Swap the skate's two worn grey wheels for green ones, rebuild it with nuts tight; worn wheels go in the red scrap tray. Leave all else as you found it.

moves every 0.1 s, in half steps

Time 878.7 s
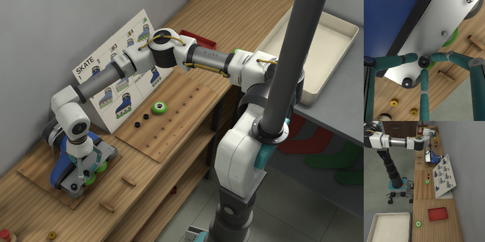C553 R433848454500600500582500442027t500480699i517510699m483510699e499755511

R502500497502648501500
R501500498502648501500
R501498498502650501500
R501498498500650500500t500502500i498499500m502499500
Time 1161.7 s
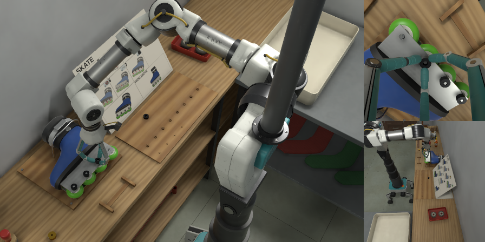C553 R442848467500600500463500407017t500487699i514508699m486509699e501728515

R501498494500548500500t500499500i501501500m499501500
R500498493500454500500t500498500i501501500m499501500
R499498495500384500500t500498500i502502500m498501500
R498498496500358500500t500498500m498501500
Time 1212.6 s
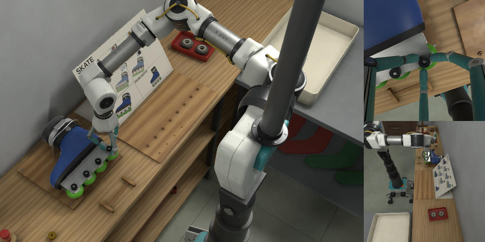C553 R451848479500600500599500515025t500482699i517510699m483508700e512735529

R501498498500352500500t500499501e504512505
R501498498500352500500t500499500m500501500
R499498497500352500500t500499500
R502500497500352500500
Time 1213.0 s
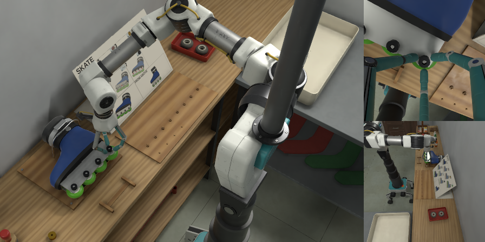C553 R451848480500600500550500586026t500481699i517510699m483509700e512736530

R499498497500352500500
R501498498500350500500e504508505
R502498497501350498500
R502498497500352500500
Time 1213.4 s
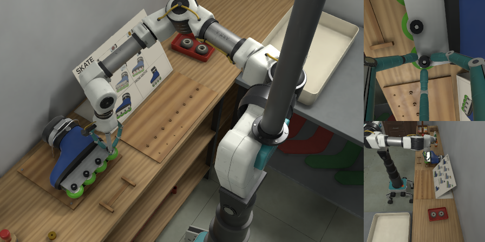C553 R451849480500600500464500593027t500480699i517510699m483510700e513738530

R499498497500352500500
R499498497498352499500e502508501
R499498497501352498500t500503500i498498500m503499500
R499498497501352498500t500505500i496497500m505498500
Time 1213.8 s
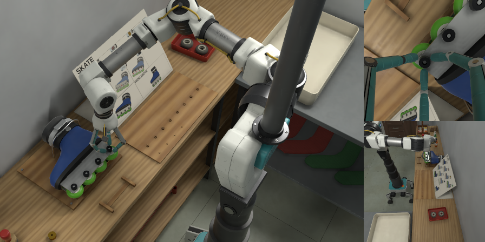C553 R450848480500600500405500531025t500481699i516510699m483509700e513739531

R502500497500360500500t500505500m505498500
R502498497500400500500t500505500i496498500m505497500
R501496498500448500500t500500499i495498500m501500500
Rt500504499i495497499m506498498
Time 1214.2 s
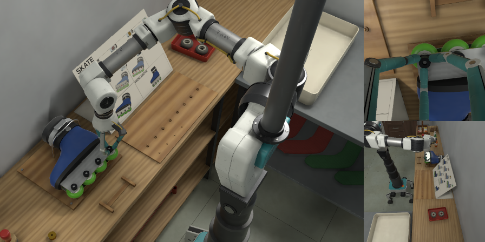C553 R451848480500600500406500467018t500485700i513508700m486507700e514740531

Rt500508497i491493495m511495495
Ri491493495m512495495
R501498498500508500500
R500498496500550500500i490493496
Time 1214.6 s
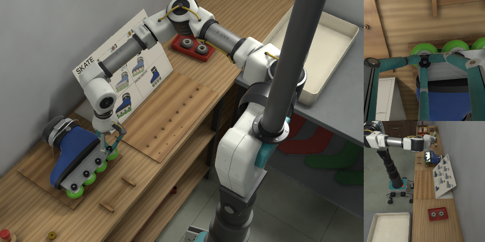C553 R451849480500600500406501466016t500486699i513508699m487507699e513740531

R500498496500598500500
R500498496502632501500t500508498i489493496m511495496
R500498496502644501500e500494500
R500498496502648501500t500509497i487493495m512494496
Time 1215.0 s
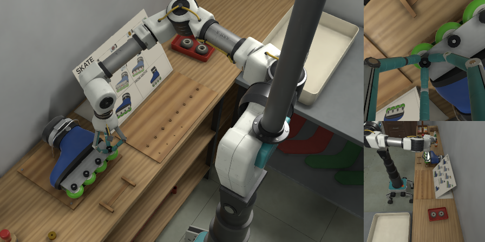C553 R451849480501600501405500532016t500486699i513507699m488508699e513740531

R499496497501648503500t500510496i485492494m513493495
R499498497499648502500m514492495
R499498497500648500500t500510497e502492501
R499498497500650500500m514493495
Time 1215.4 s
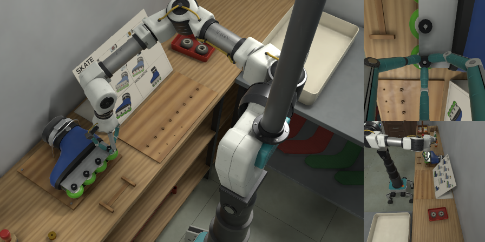C553 R451849480500600500465500594016t500486699i513507699m488507699e513739531

R499496497502650501500
R501498498502648501500
R501498498502648501500
R501498498502648501500
